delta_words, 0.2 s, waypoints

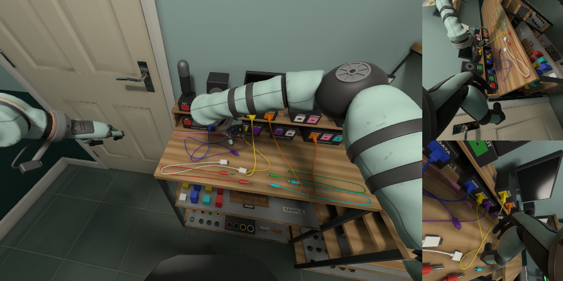R 99 421 365, 33 90 -30, 67 0 74, 14, tips 14 20 91, 14 58 92, 6 36 62. L -290 338 294, -16 90 40, -93 0 -37, 15, tips 14 -20 90, 14 -59 92, 5 -37 62. Base. Head 0 41. Camera 1364, 0 75 66, 100 0 0

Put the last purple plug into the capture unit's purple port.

R right 2 down 37 away 17 tipaway 0 open 1t500500500i500500500m500500500 L right 0 open 1t500500500i500500500m500500500 B500500500
